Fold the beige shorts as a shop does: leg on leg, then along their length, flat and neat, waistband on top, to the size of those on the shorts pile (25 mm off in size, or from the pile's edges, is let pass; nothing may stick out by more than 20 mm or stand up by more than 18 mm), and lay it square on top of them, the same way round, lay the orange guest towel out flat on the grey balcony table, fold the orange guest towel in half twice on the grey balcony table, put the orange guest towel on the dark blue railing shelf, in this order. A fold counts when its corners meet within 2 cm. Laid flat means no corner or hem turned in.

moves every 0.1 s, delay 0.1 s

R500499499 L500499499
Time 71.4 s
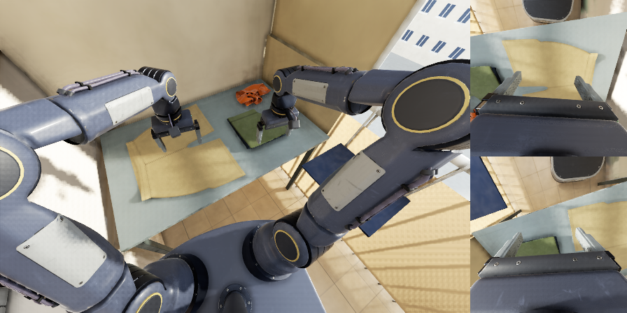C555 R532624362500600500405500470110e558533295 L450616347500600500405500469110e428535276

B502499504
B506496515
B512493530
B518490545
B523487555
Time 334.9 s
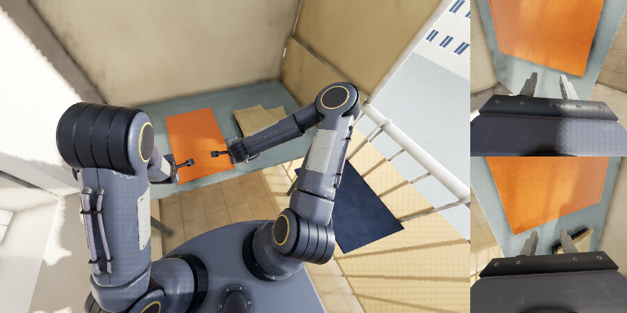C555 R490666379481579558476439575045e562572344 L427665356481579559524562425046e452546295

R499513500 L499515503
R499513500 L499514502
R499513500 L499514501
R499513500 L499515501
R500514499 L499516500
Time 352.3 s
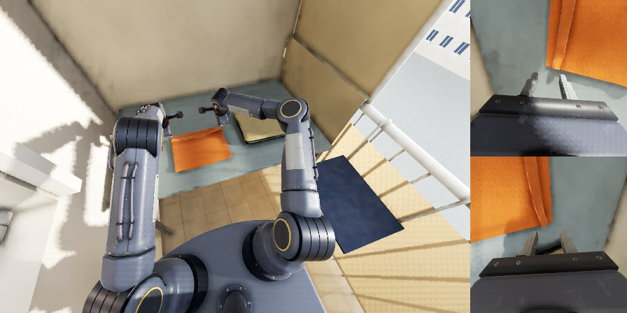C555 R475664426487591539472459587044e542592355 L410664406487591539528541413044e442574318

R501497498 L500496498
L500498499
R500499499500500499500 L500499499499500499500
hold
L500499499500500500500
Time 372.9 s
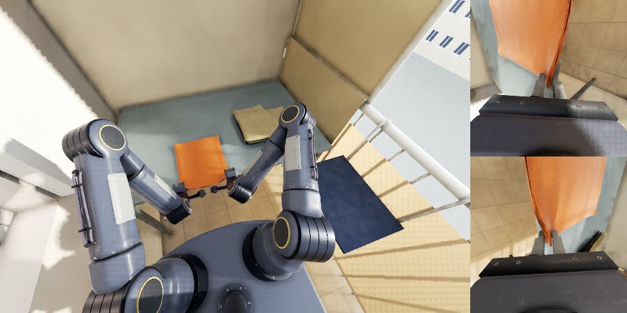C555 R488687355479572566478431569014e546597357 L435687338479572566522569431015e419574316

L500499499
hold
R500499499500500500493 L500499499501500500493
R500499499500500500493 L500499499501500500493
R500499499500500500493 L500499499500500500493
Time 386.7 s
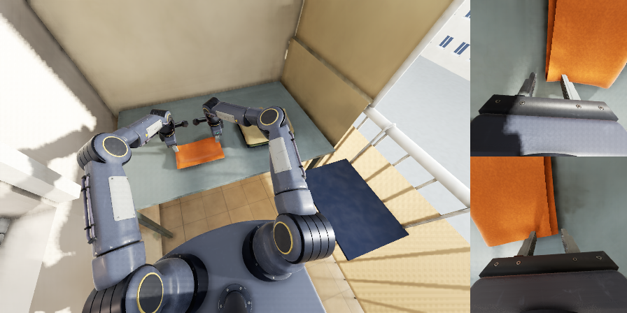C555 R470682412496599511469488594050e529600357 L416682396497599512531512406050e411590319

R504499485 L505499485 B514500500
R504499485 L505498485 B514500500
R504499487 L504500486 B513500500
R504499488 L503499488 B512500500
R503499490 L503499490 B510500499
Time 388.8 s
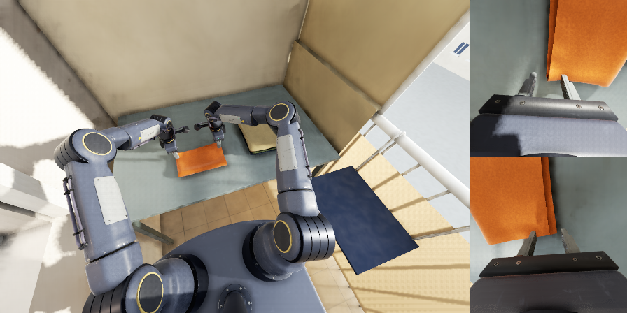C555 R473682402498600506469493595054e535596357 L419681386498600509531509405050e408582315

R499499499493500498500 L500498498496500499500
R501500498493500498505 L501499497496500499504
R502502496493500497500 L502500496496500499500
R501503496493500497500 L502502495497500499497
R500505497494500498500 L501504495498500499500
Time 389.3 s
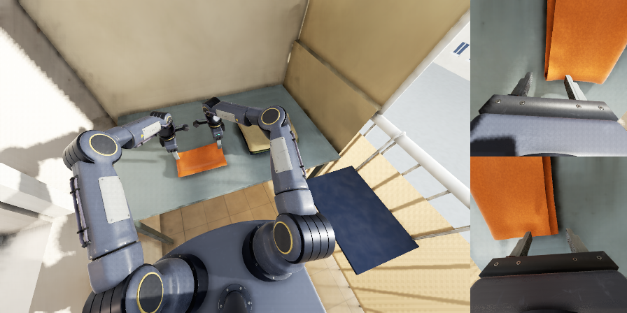C555 R473682402502600493469508595070e528601357 L420681385500600500531500405066e409585316

R501506497496500499500 L501505495499500500495
R501506497498500499500 L501505497500500500500
R501506498499500499500 L501505497
R500505499499500500500 L500505498
R501503499 L500504498
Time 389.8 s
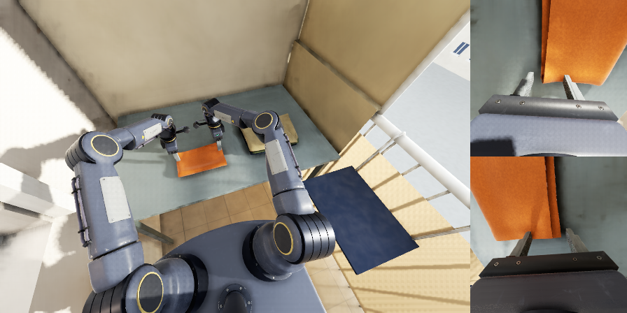C555 R473685401505599485470515594070e524606357 L420684384500600499531498405061e409587317

hold
hold
R500499499
hold
R500499499500500500489 L500499499500500500491
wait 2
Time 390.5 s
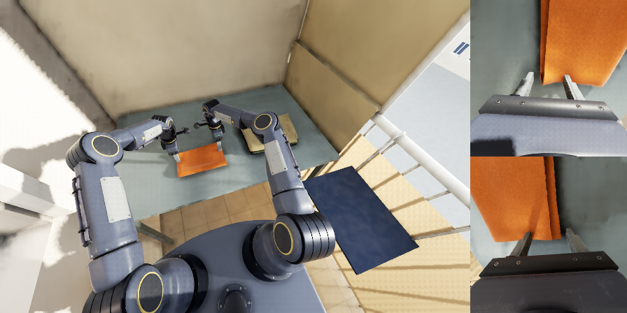C555 R473686401505599485470516594070e524606357 L420685383500600498531498405061e409587317

hold
hold
hold
R501500498500500500490 L500499499500500500492
R501499496 L501499498
R502498495500500500490 L502499496500500500492
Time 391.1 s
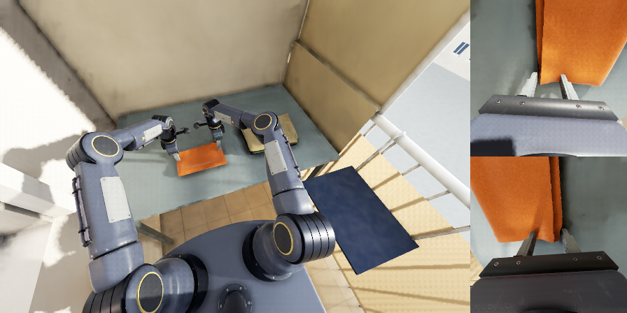C555 R473686401505599485470516594052e524606357 L420685383500600498531498405045e409587317

R502498494503500501500 L502499495501500500500
R502497494508500502492 L501499494502500501492
R502496494510500503500 L501499494503500502500
R502496495509500503490 L502498495505500502492
R502498495508500503500 L502498495505500501500
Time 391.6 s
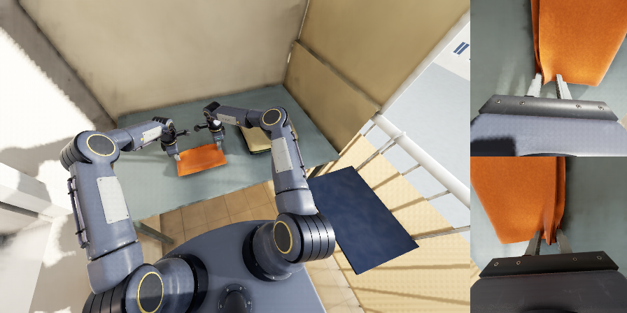C555 R473685398502600494469506595031e532600357 L421685381499600501531501405028e408584315

R502498494506500502492 L502498494504500501493
R502498494 L501499494501500500500
R502499494500500500493 L502499495498500499493
R502499495499500500493 L501500495497500499493
R502499495 L501500495496500499500
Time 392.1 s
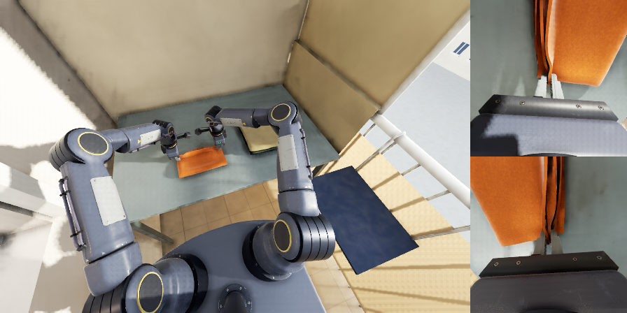C555 R474685396500600502469498595007e537596357 L422684379498600505531505405006e407580314

R501499496
hold
L501500498500500500490
hold
L500500499
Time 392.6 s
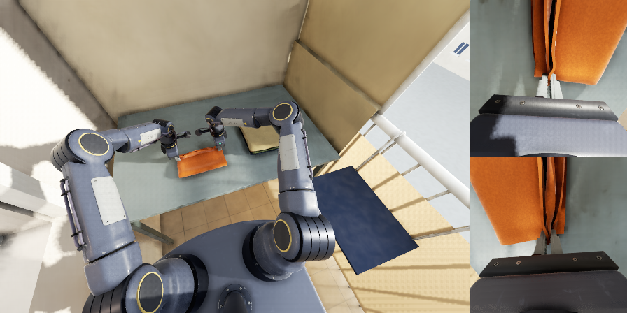C555 R475685395499600502469498595007e538595357 L422684378499600502531502405005e407581314

hold
hold
hold
R501498498 L501498498
R501495497 L501496498
R501492496 L501493497
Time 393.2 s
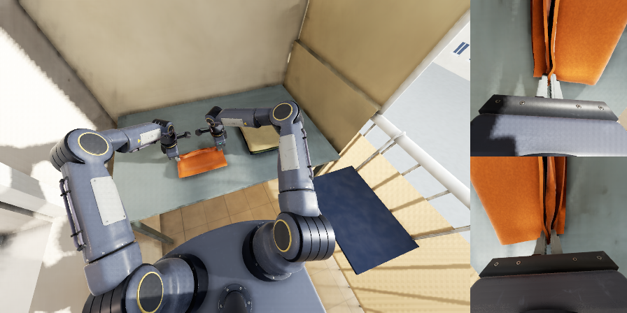C555 R475684394499600502469498595007e538595356 L422684377499600502531502405005e407581314

R501490495 L501491495
R502488494 L502488493
R502486492501500500500 L503486492501500500500
R503486491 L503486491e502485493
R503487491502500501500 L503487491501500501500
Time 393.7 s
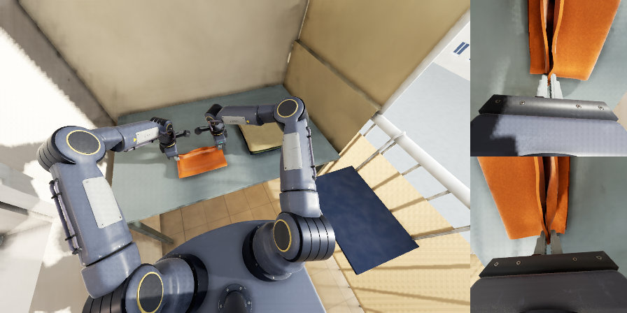C555 R476678391500600503469497595007e540591355 L423678375499600503531503405005e406576311

R503489491 L503489492501500501500
R503491492 L502491492501500500500
R502493494501500500500 L501494493501500500500
R501496495 L501495496
hold
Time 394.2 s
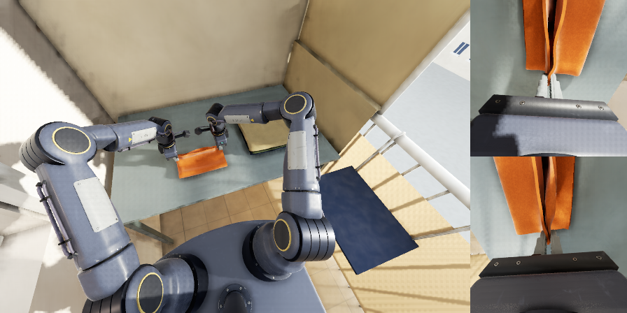C555 R477674388499600505469495595007e543585354 L424674371498600505531505405005e407569307

hold
hold
hold
R501496497501500500500 L500497496501500500500
R502493495502500501500 L501494494502500500500
R504490492502500501500 L502490491502500501500
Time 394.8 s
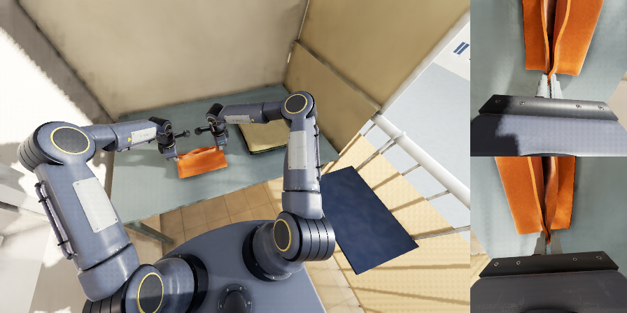C555 R477673387499600505469495595007e544584353 L425673371498600505531506405005e407568306

R505489489503500501500 L504488488503500501500
R506486485504500501500 L504486485504500502500
R507484482505500502500 L505485481505500502500
R507485480506500502500 L506485479506500502500
R507487479507500502500 L506487479507500502500
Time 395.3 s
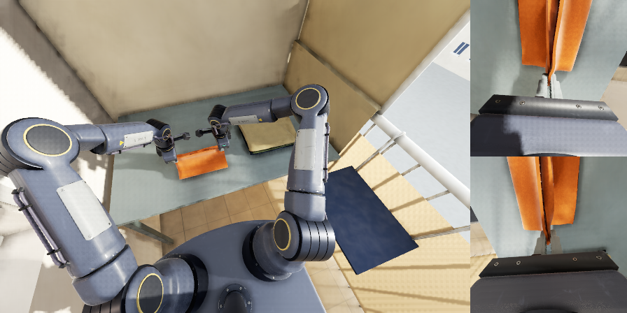C555 R480667381496599512469488594007e549576349 L426667364496599512531513406005e408559300

R507489479507500502500 L506489479507500503500
R508491478508500503500 L507490478508500503500
R508494478508500503500 L507493478508500503500
R507497478508500503500 L507497478509500503500
R507503479508500503500 L506504479509500503500e528485492
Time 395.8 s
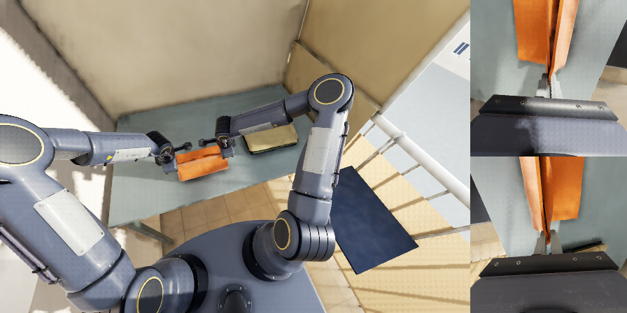C555 R484662369492596526470473592007e554564341 L430661353491596526530527408005e413547289

R507508480508500502500 L506509479508500503500e536488498
R505510483507500502500 L505510482507500503500
R504510487506500502500 L504509486506499502500
R504511487506500502500 L504510486505499502500
R505512486506500502500 L504512484505500502500
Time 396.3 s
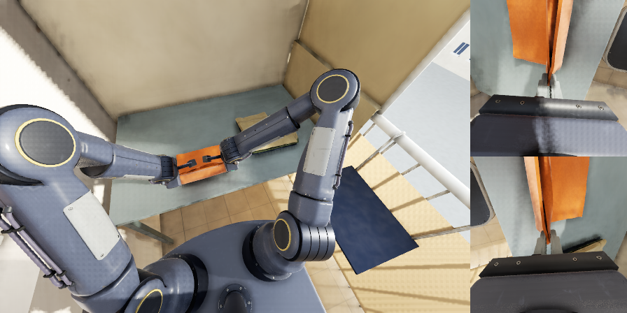C555 R487665360487591539472459587007e553561339 L433665343487591539528541413005e430541288

R505513484507500502500 L504514483507500502500
R506515483507500502500 L505515484508500502500
R506517482507500502500 L505516484508500502500
R506517483507500502500 L505516484508500502500
R506516483507500502500 L506516483508500502500
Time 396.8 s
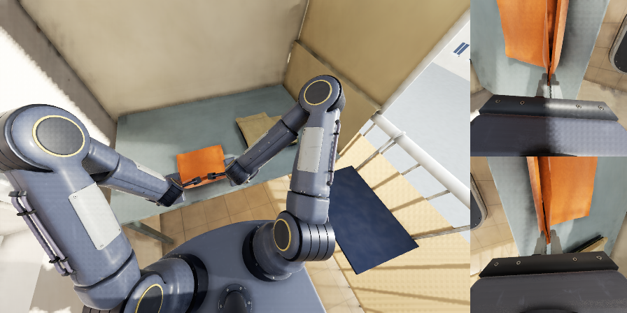C555 R489673352484585549473448581007e550569345 L436674334484586549526551418005e424549296

R506516483507501502500 L506517482507499502500
R506516483506501502500 L506516482506499502500
R505514484505500501500 L505514484505500502500
R504511487504500501500 L504511486505500501500
R503508490503500501500 L503508489504500501500
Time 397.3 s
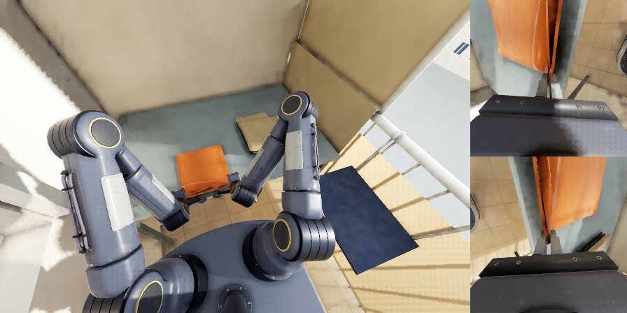C555 R492682343481579558476439575007e542586354 L439682325481579558524561425005e424565312

R502505493502500500507 L502505493502500501514
R501503495 L501503495501500501509
hold
hold
hold
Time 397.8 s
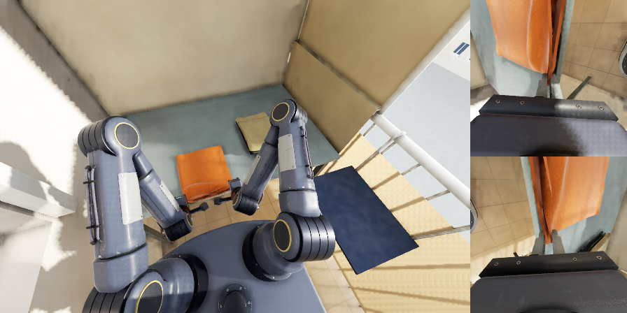C555 R493685340480577561476436573014e538593356 L440685322480577561524564427010e427573317

hold
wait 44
R500499499500500500514 L500499499500500500514
hold
hold
hold
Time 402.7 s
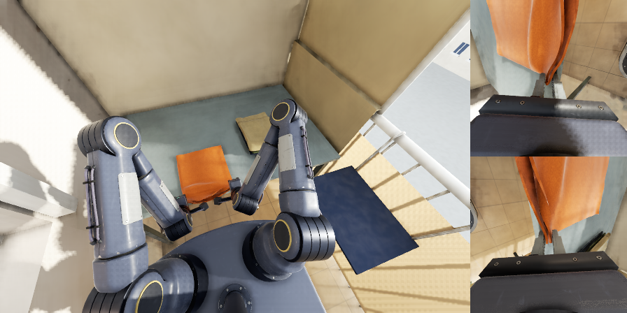C555 R493685340480577561476436573014e538593356 L440685322480577561524564427014e427573317

hold
hold
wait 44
R500499499501500500512 L500500500500500500512
L500500499
R501500498500500500518 L500500498500500500518
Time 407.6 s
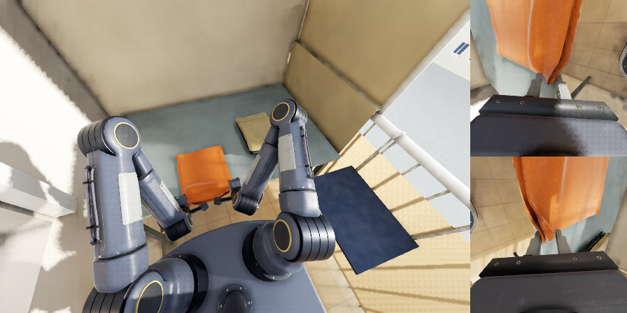C555 R493685340480577561476436573028e538593356 L440685322480577561524564427028e427573317

R502500496499500500500 L501500496
R502500493498500500500 L502500494499500500500
R502500491498500500500 L503500492498500499500
R503500489498500499500 L503500490498500499500
R504499489498500499500 L503498490498500499500
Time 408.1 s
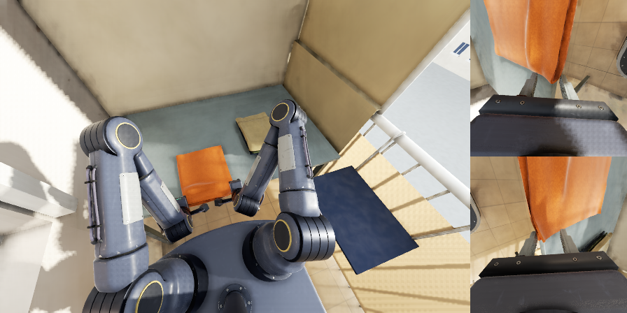C555 R494685338480578560476437574046e538594357 L441685320481578560524563426046e427573317

R503497490498500499500 L503497490497500499500
R502493492498500499500 L502493492
R502488494498500499500e506487497 L501488495498500500500
R501483497498500500500 L501484498498500499500
R500481500498500500500 L501481500498500499500
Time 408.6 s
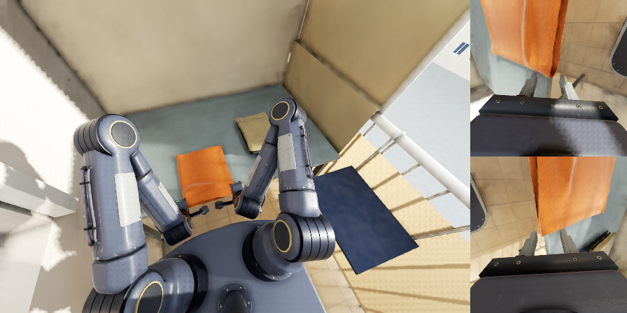C555 R496682333482581556475441577046e538591356 L442682316481581556525559423046e427569315

R498481502498500499500 L499480502498500499500
R498482503498500499500 L498482503498500499500
R498487503 L499488503
L500496501499500500500
L500499500
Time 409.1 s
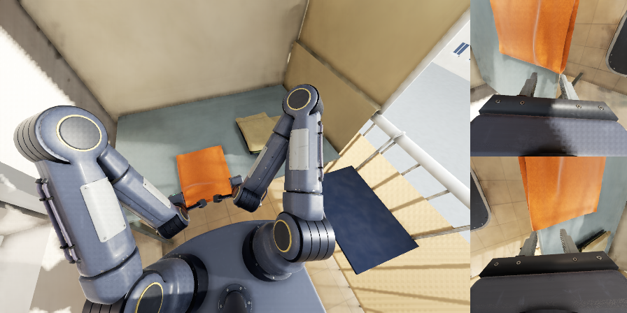C555 R495673334483583553475444579046e544577351 L442673317483583554526556421046e424554303

hold
hold
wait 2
L499500499
hold
hold
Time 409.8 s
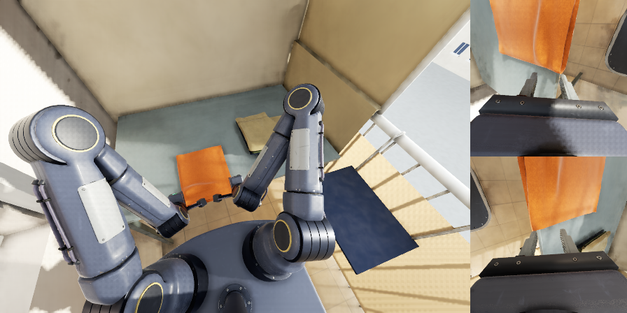C555 R495673335483583553475444579046e544577351 L441673317483583553526556421046e424553302

hold
R500499503499500499500 L499500501
R498497507498500499500 L499499503
R496496511496500499500 L498498505
R495495516495500499503 L498498507
R494494522494500498500e519482487 L497498510499500500500
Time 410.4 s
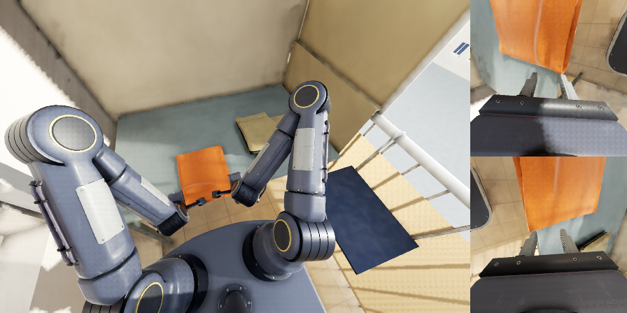C555 R494672338484585551474447581046e547572348 L441673319483583553526556421046e423553301

R492494525493500497500e515484488 L497498512
R491495527492500498500 L496498513499500500500
R491495527492500498500 L496498512
R491496527492500498500 L497498513499500499500
R491498526493499498503 L497499513
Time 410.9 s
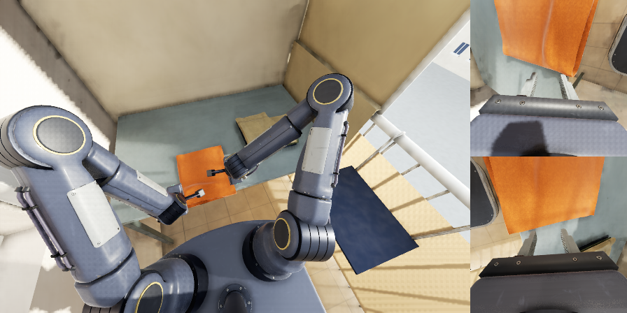C555 R490670352488591538472460587049e554564342 L439673325483584552526554420046e422550298

R492499527493500497500e500508506 L497499513499500500500
R492500526492500497500 L497499513499500500500
R491502527491500497500 L498499513
R490503528491500497500 L498499513
R490505527491499497500 L499500514499500500500
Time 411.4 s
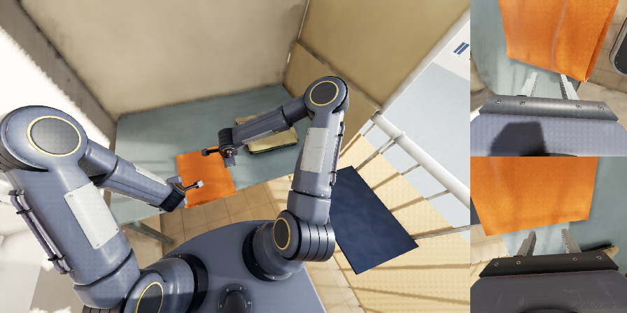C555 R485670367492597523471475592052e553569345 L437672333484585550526553419046e421549296

R490506527491499497504 L500500514
R491507527492500497500 L501500514
R490508527491500497500 L501500514500500499500
R490509525491500497500 L502500514499500499500
R491510525492500497500 L503501514
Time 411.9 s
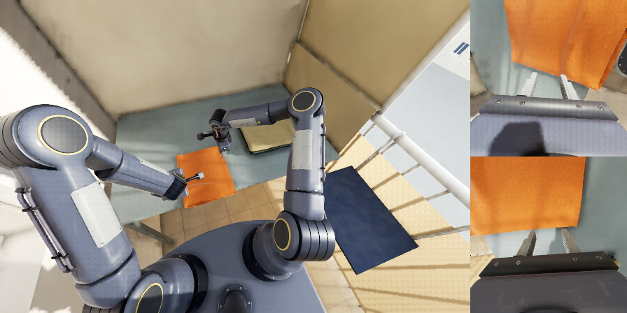C555 R479674383498600505469494595057e546582352 L437673341484586549526552418046e424549297

R493511523492500497500 L504501515e512502505
R493513521492500497500 L504502516499500500500
R493516520495500498500 L509507518
R494519519498500499500 L513514518
R496518513 L512516512
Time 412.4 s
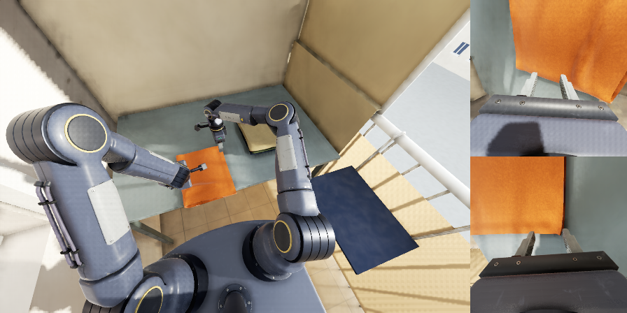C555 R475681395503599490469510594056e533597357 L440675350484587547527550417046e430551301

R498514505 L509515503
R499509500 L506511496
R500505499 L504508493
L503504492
R500500499 L502501491
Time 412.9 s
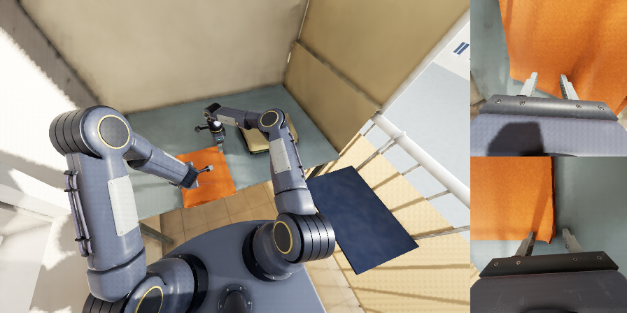C555 R474688399503599490469511594056e529604358 L445682352484587547527550417046e433558307

L503499488
L505499484
L506499481
L507500478
L507500478
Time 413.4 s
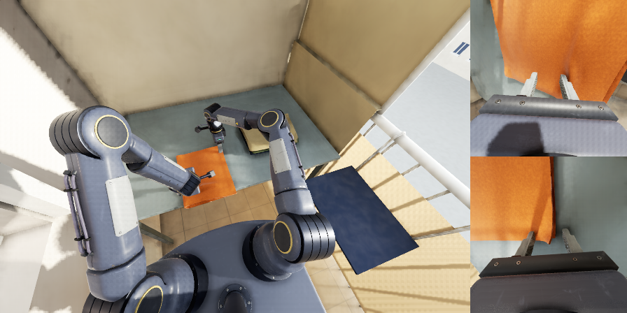C555 R474689399503599490469511594056e529604358 L447682345484587547527550418046e432558307

L507500478
L506500480
L506499481
L504494481
L501489482
